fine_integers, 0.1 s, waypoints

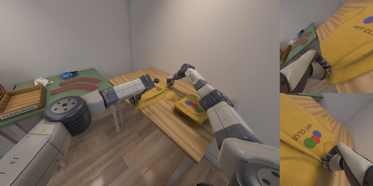R 704 -528 17, -1 0 -100, 96 27 -1, 0, tips 15 39 125, 22 51 126, 6 53 126, -12 47 122, -28 49 109. L 604 -185 36, 0 -1 -100, -95 -30 0, 0, tips 15 -37 125, 22 -52 126, 5 -52 125, -13 -47 122, -28 -49 109. Base. Head -21 36. Camera 132 -30 461, 76 -29 -58, -35 -94 0
70420,-52825,1688,-18967,-24986,62,0,1469,3906,12535,2220,5103,12590,577,5261,12586,-1245,4725,12199,-2793,4915,10949,60364,-18459,3643,25322,-18536,82,12,1471,-3684,12481,2174,-5195,12596,546,-5198,12548,-1256,-4676,12152,-2804,-4878,10931,0,0,0,-3595,6212

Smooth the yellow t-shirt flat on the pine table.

70425,-53237,3022,-18904,-24956,36,0,2049,8045,10272,1807,2769,11462,493,4097,11903,-1245,4717,12199,-2785,5000,10947,60395,-18700,4335,25319,-18538,78,15,2019,-7637,10384,1882,-3021,11529,517,-4150,11972,-1245,-4823,12111,-2791,-4953,10929,0,-1,-5,-3686,6181
